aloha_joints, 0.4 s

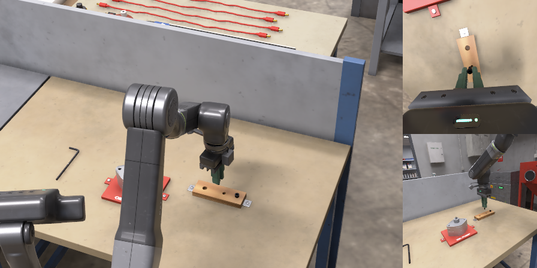R joints -8 43 80 0 56 -74, 598 9 82, 0 0 -100, 99 -14 0, 12. Torso joints 481. Base. Camera -619 -512 1443, 67 31 -67, 38 -92 -5
[-0.139, 0.758, 1.401, 0.000, 0.976, -1.288, 0.11, 0.481, 0.000, 0.000, 0.000]

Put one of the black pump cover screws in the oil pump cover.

[-0.278, 0.687, 1.419, 0.010, 1.035, -1.919, 0.00, 0.481, 0.000, 0.000, 0.000]
